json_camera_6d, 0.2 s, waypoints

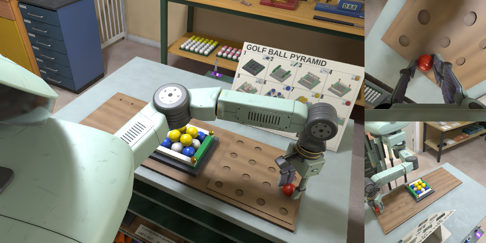R 314 188 818, -4 77 64, -31 -62 72, 38. Base. Camera 703, 4 -77 -64
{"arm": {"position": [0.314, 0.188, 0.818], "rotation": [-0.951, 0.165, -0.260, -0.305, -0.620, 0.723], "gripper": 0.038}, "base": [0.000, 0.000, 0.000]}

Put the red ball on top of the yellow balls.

{"arm": {"position": [0.311, 0.181, 0.814], "rotation": [-0.951, 0.166, -0.260, -0.305, -0.619, 0.724], "gripper": 0.030}, "base": [0.000, 0.000, 0.000]}
